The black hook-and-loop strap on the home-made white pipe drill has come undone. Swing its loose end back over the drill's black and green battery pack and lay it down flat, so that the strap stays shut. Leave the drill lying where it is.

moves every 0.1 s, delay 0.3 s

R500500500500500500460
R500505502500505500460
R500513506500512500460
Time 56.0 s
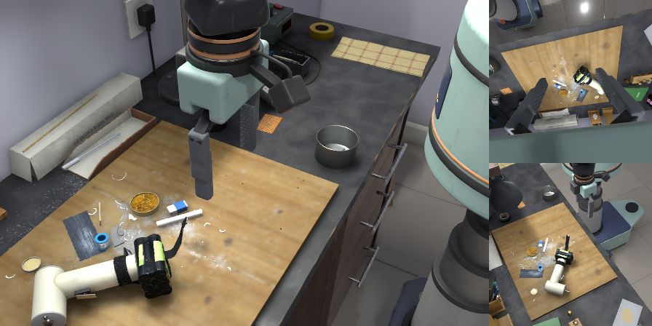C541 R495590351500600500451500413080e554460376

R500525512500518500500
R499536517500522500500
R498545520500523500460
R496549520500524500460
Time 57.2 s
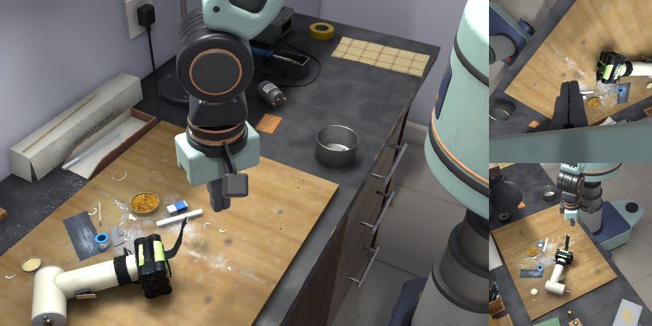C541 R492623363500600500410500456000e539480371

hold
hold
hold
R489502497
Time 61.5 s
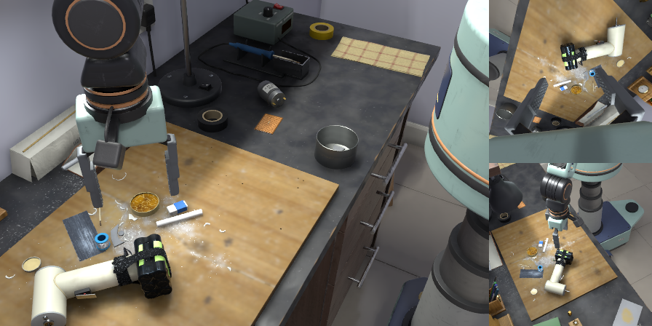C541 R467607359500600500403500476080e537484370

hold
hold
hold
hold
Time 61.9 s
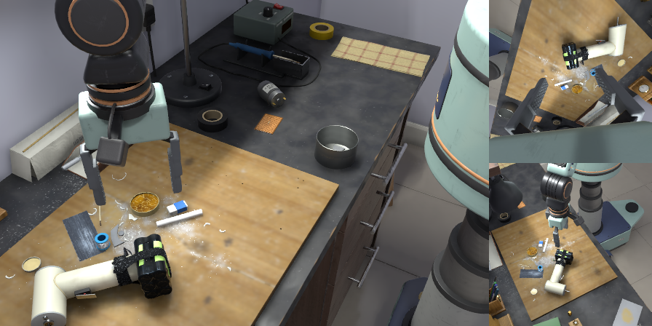C541 R468607359500600500403500476080e538484370

hold
hold
hold
hold
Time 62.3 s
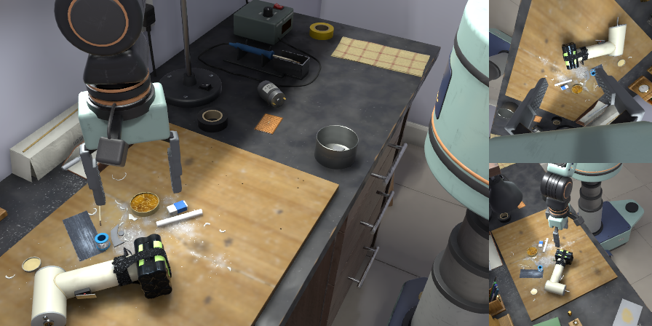C541 R468607359500600500403500476080e538484370

done
